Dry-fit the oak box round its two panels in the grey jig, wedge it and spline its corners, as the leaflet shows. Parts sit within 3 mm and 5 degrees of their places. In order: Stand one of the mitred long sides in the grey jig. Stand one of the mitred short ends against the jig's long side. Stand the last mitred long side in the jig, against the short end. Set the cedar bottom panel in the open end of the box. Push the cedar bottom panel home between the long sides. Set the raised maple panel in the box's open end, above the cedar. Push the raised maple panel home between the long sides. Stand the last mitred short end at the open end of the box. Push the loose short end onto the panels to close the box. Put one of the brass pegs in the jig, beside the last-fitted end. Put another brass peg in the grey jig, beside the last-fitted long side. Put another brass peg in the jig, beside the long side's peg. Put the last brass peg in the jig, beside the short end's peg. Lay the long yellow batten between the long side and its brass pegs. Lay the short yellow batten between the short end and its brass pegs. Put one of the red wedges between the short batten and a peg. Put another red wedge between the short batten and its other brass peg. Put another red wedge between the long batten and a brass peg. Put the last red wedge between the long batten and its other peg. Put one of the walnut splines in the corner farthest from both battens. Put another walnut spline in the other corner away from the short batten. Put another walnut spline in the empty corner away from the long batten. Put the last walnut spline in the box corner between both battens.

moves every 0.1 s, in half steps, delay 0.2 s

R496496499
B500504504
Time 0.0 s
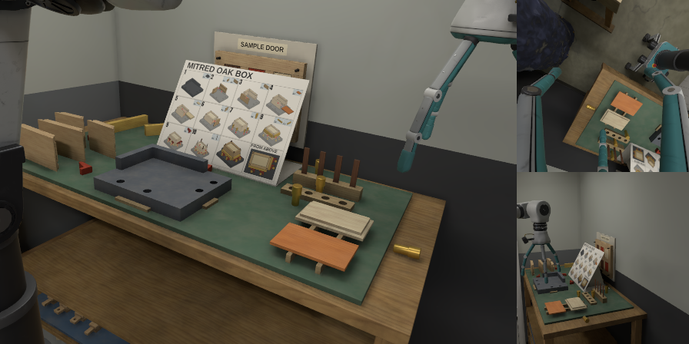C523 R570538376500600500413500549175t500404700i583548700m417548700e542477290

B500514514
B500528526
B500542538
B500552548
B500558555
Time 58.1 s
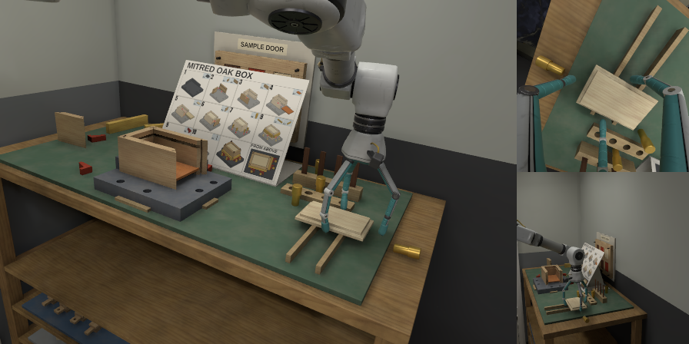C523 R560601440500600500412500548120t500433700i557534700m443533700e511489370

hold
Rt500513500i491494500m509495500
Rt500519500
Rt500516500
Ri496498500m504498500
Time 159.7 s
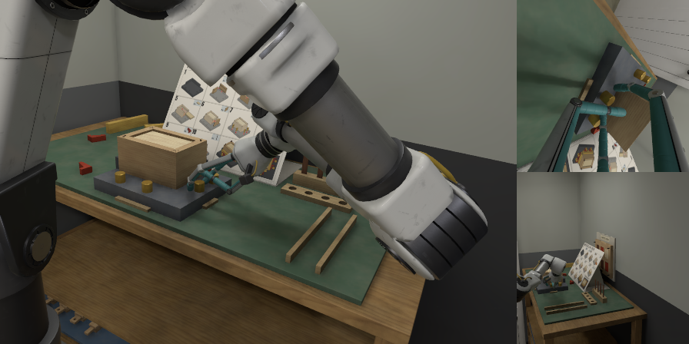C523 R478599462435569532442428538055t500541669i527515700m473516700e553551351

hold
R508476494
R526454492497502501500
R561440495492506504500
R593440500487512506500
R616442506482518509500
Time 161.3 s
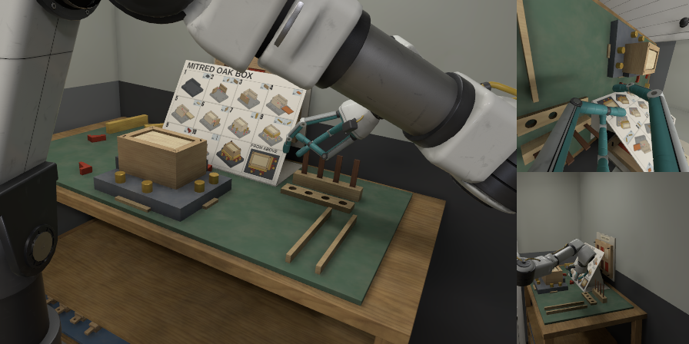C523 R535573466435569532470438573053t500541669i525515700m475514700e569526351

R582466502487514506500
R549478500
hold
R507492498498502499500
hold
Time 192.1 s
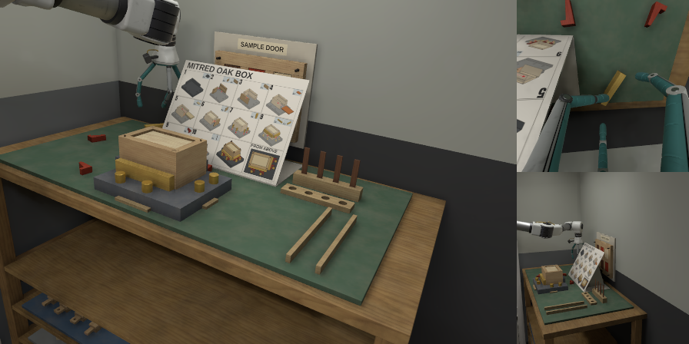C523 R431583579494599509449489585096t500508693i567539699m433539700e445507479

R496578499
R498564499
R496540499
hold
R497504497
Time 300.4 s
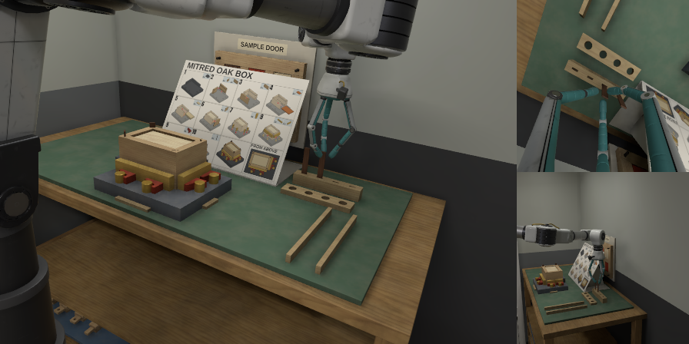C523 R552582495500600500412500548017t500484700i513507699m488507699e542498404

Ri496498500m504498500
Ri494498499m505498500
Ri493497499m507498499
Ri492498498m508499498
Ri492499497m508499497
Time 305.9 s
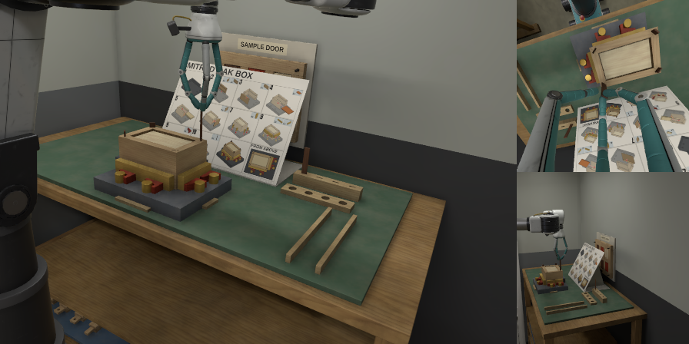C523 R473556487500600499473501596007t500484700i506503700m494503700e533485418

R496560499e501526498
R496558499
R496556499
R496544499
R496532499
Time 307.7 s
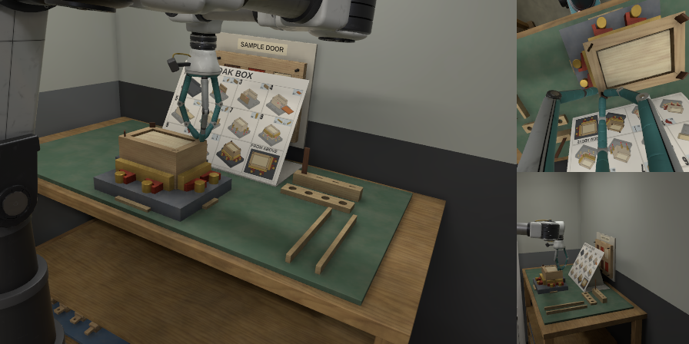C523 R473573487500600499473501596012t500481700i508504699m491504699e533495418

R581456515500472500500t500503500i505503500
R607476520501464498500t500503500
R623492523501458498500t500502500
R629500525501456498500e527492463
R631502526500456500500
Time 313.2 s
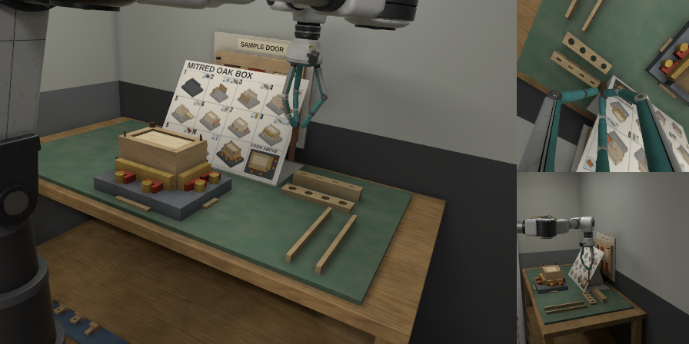C523 R529563495501600501407500536007t500483700i506503700m494503700e543488404

R375462445499466502500
R375462447500466500500
R373462446500464500500
R373462446497464501500
R375464447497464501500e487476521
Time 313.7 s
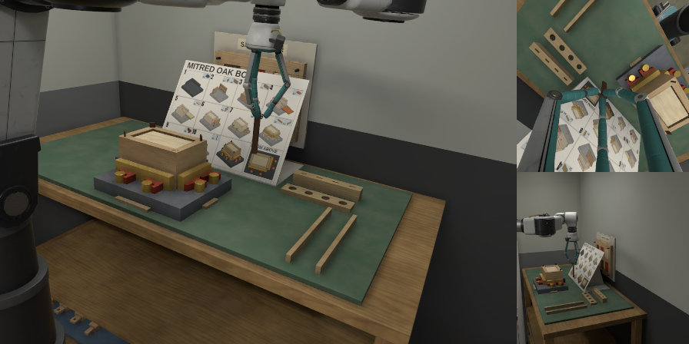C523 R505556485500600502401500513007t500483700i506503700m494503700e544485401

R375464447499466502500
R375464447500466500500
R376464447500466500500
R384472450500468500500
R408494460497474501500
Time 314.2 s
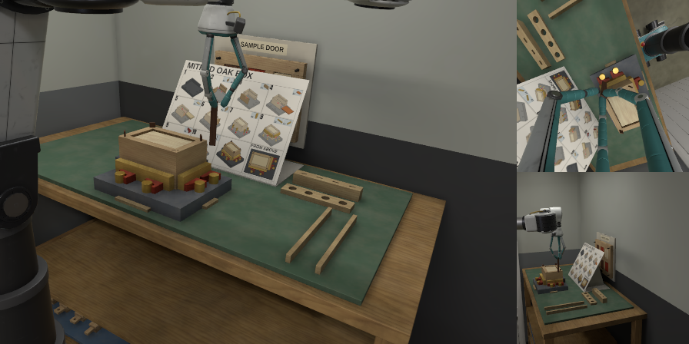C523 R480549474500600502401500488007t500483700i506503700m494503700e541481406

R438516472497484501500
R467520485
R486514493499496502500
hold
hold
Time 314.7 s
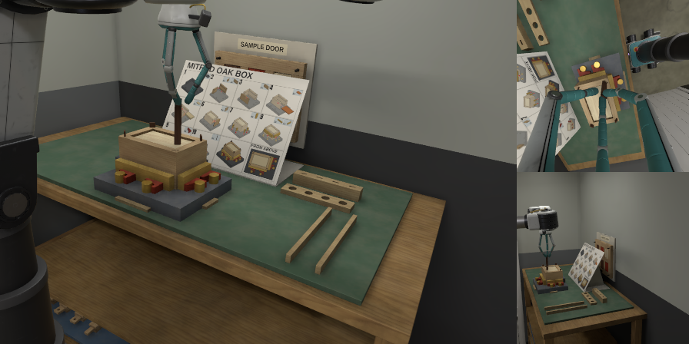C523 R463548467500600501404500472007t500483700i506503700m494503700e537480413

hold
hold
R496498499
hold
R496498499501500498500
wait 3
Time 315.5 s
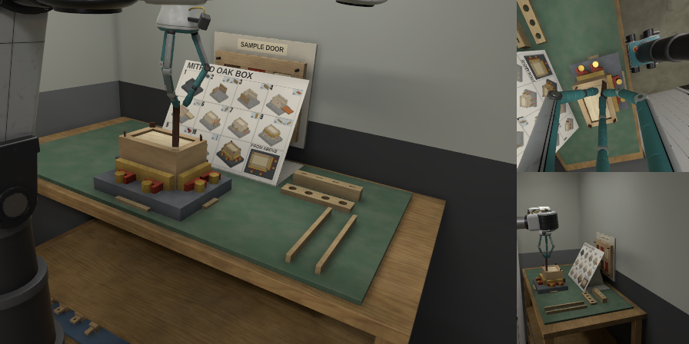C523 R462549467499600501404499472007t500483700i506503700m494503700e537481413

R494504498503498499500
R491510497505498498500
R491512497
R492510497503498497500
R496508499
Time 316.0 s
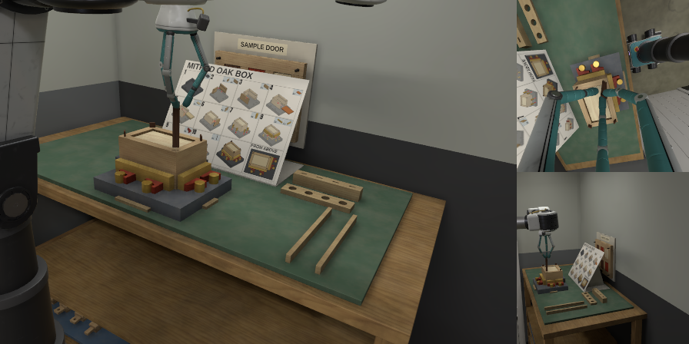C523 R462550467500600503404501471007t500483700i506503700m494503700e537482413

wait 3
R496502499
hold
hold
R498504499
R498506499
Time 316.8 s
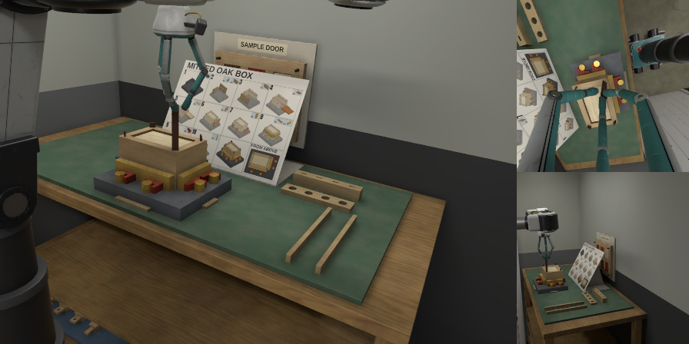C523 R462551467501600504405502470007t500483700i506503700m494503700e536482413

R498508499
hold
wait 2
R496498499
R496494499
R496490499500502500500
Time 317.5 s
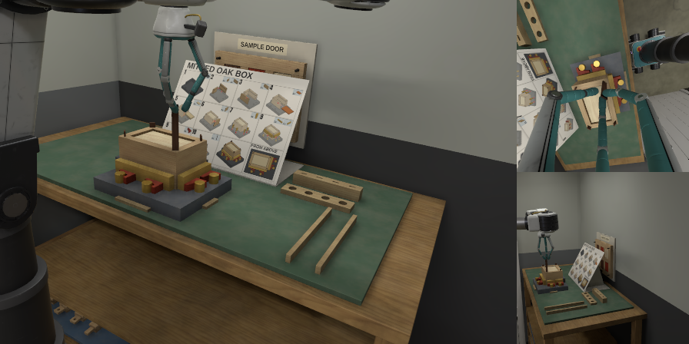C523 R462552467501600504405502470007t500483700i506503699m494503700e536483413

R498488499
hold
hold
R496496499
hold
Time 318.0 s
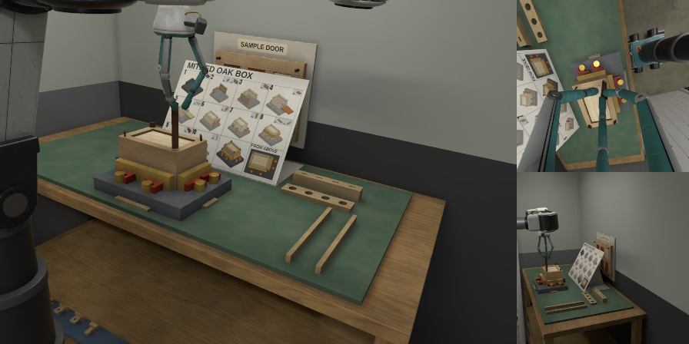C523 R462551467501600503404502471007t500483700i506503700m494503700e536482413

hold
Ri490496495m509496495
Ri488495494m512496494
Ri485495493m515496493
Ri481496492m519497492
Ri480498492m521499492
Ri479500492m522501492
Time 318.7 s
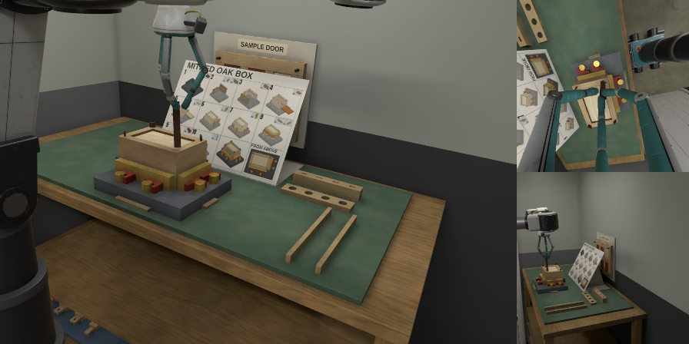C523 R462551467501600503404502471006t500483700i505500698m494500698e536482413

hold
hold
hold
R496500499499502502500
R496502499497506503500
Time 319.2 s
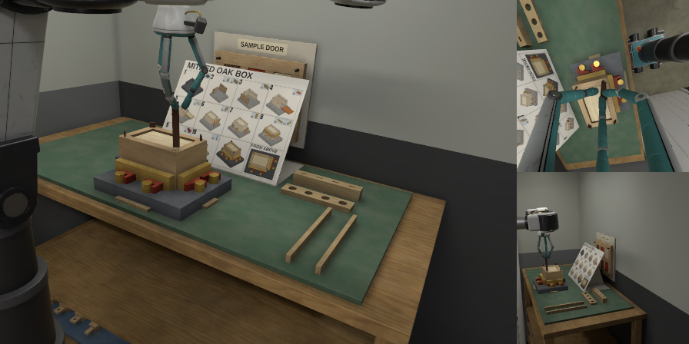C523 R462551467501600503404502471006t500483700i505502698m494502698e536482413

R496504499497508503500
R496504499497508503500
hold
hold
hold
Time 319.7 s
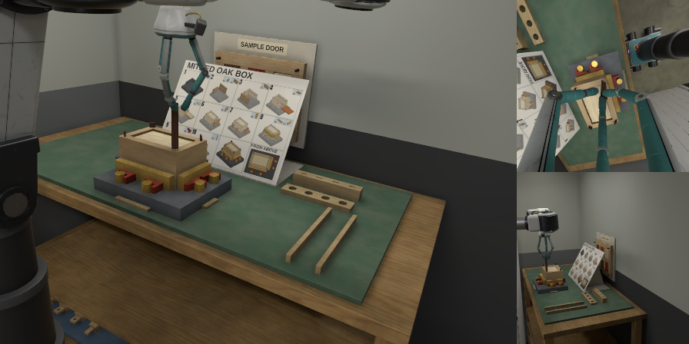C523 R461551466499600502403500475006t500483700i505502698m494502698e537483413

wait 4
R497502501500498500500
R499504502501496498500
hold
R498504499
R496502499500498500500
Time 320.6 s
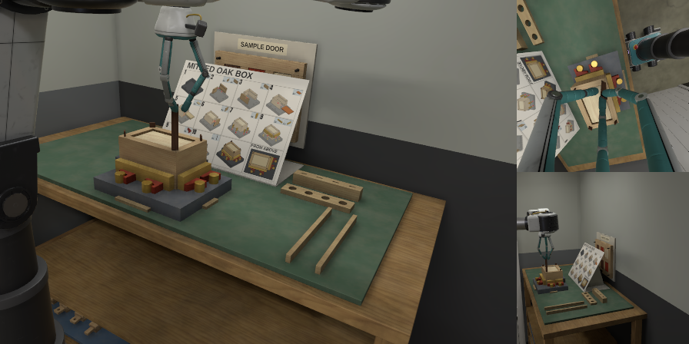C523 R462552467499600502403500474006t500483700i505502698m494502698e537483413

hold
hold
R499500497
R498502499
hold
R496504501
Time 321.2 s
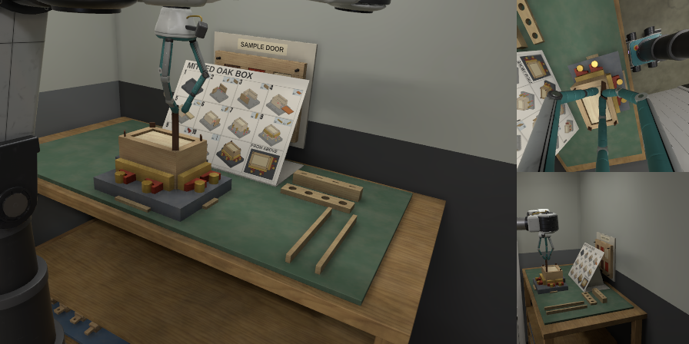C523 R462553467499600502404500473006t500483700i505502698m494502698e537483413

R496504501
R496506499
R496506499
hold
hold
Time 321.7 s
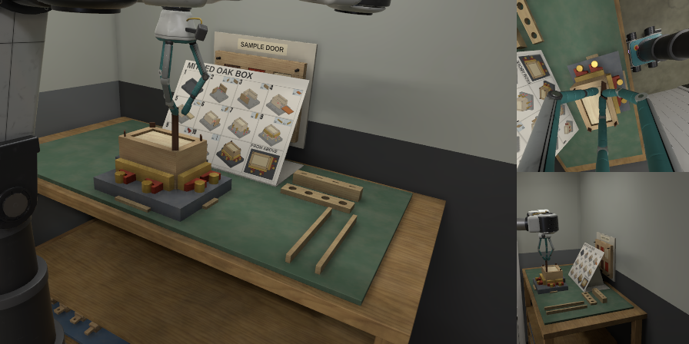C523 R462554467499600502404500473006t500483700i505502698m494502698e537484413

hold
hold
Ri500503502m500502502
Ri500504503m500503503
Ri499504503m501503503
Ri497502501m503501500
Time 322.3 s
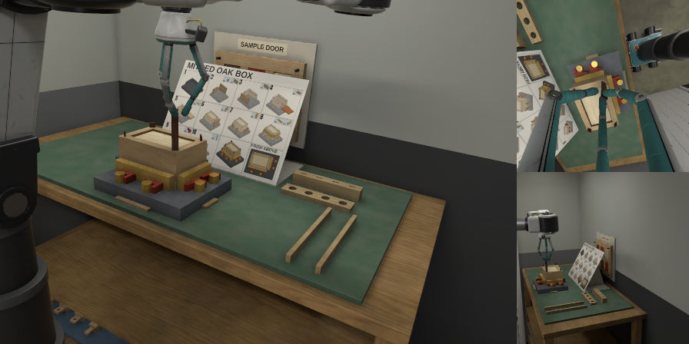C523 R462554467499600502404500473009t500483700i507504700m493504700e537484413

Ri495498499m505498498
Ri495495496m505496496
hold
hold
hold
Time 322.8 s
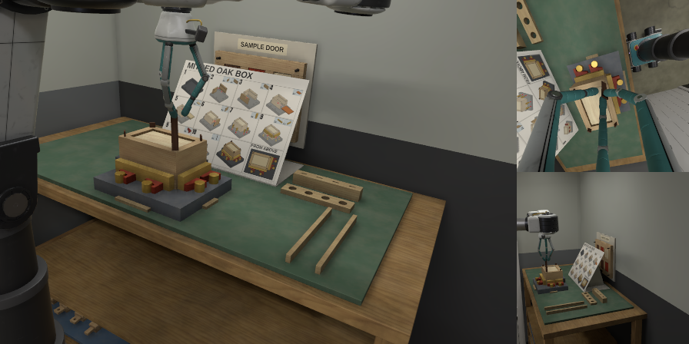C523 R462554467499600502404500473008t500483700i507503701m493503700e537485413

R498516499
R498532499500498500500e504516495
R498548499500496500500e504522495
R499554502499496502500
R498556499499496502500
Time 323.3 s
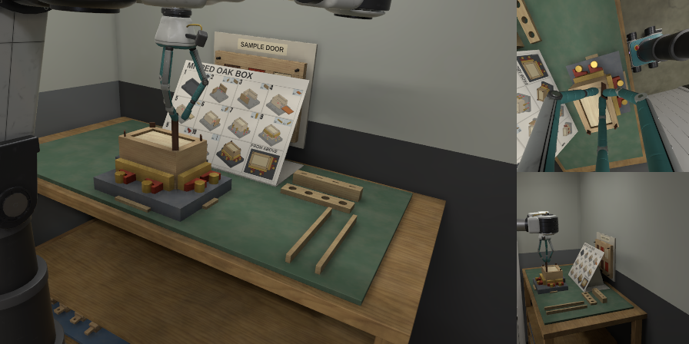C523 R462557467499600501404500473008t500483700i507503700m493503700e537486413

R500556500499496502500i498501500m502501500
R498554499i497502500
R498552499500496500500i496502499m503502499
R497542501i494501498m505501499
R497530501i493500497m506500498
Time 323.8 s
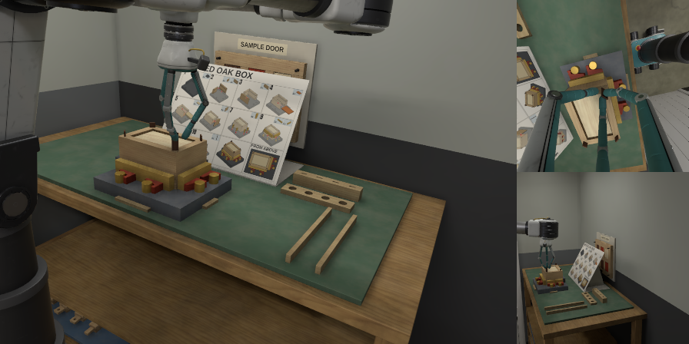C523 R462569467498600501405498470009t500483700i507504700m493504700e537492412

Ri492499497m507499498
R496506499
hold
hold
hold
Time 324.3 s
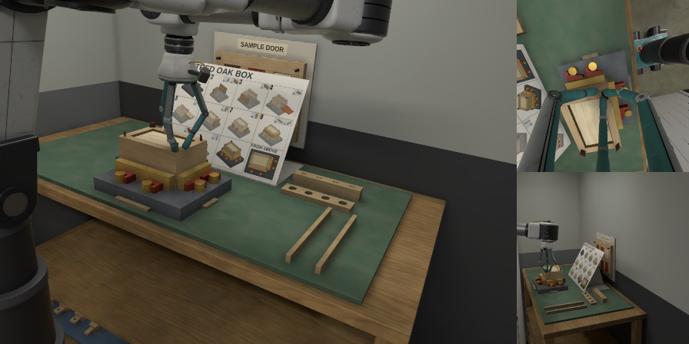C523 R462574467498600501405498469008t500483700i507504700m494504700e537495412

hold
Ri508504499m492504499
Ri507504498m493504498
Ri507504498m493504498
Ri509505501m491505501
Ri506503502m493504502
hold
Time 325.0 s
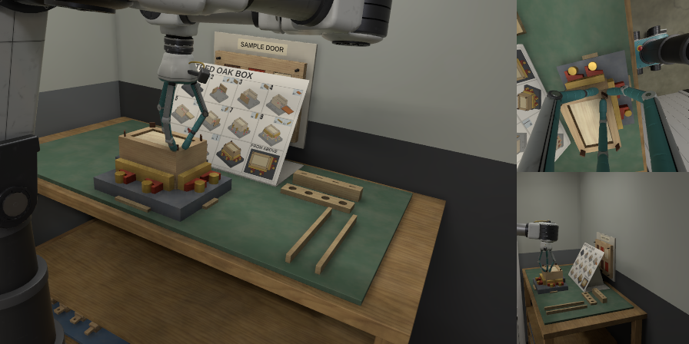C523 R462574467498600501405498469020t500483700i514509697m486508698e537495412

Rm499500500
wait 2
R499478497t500492500i502501500m498501500
R498456493t500486500i507504500m493504500
R497432478t500483500i512507500m488507500
R498416457t500485500i513507500m487508500
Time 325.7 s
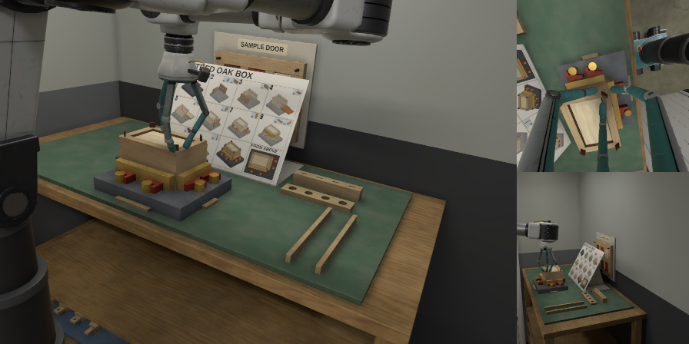C523 R462572467498600501405498469033t500478700i521512700m479512699e537495412

R498406438
R497402427499500497500
R496404425e520436467
R497408429499500496500
R497424442
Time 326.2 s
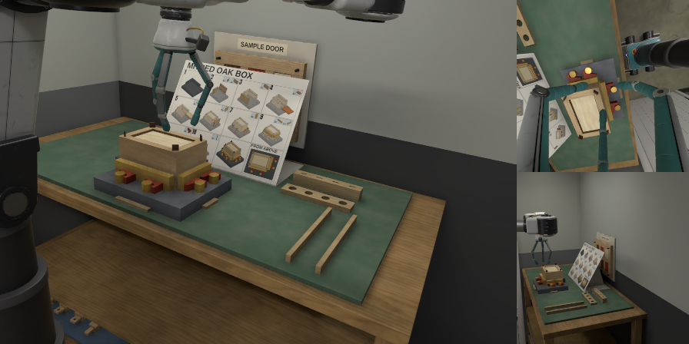C523 R462555457498600501405499469067t500460700i535520700m465520699e540486408

R497442453
R497464472
hold
R498492495498500499500
hold
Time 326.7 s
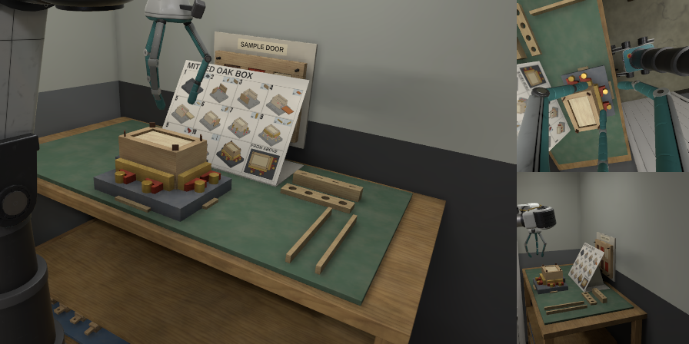C523 R462543447500600502405501469067t500460700i535520699m465520699e543476404

hold
hold
hold
hold
hold
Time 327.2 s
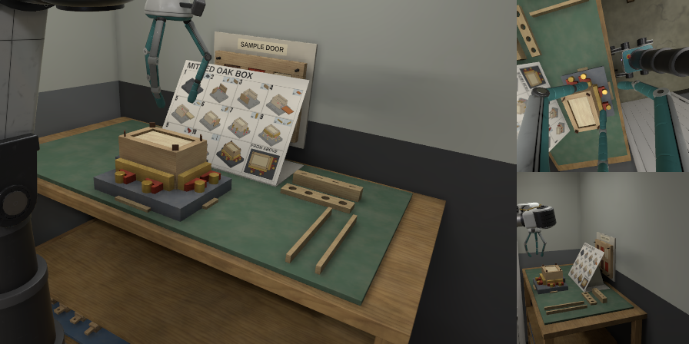C523 R462542447500600501405500469067t500460700i535520699m465520699e542476403

hold
hold
hold
hold
hold
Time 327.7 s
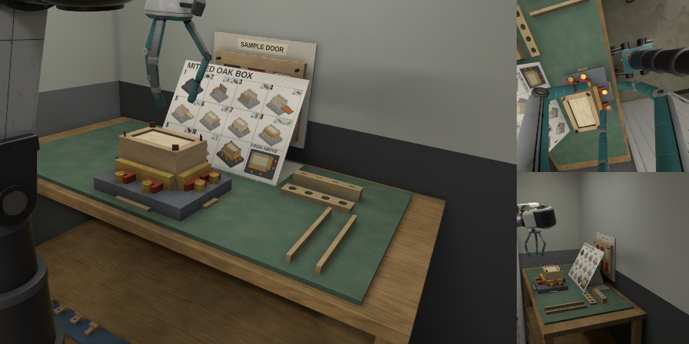C523 R462542447500600501405500469067t500460700i535520699m465520699e542476403

done
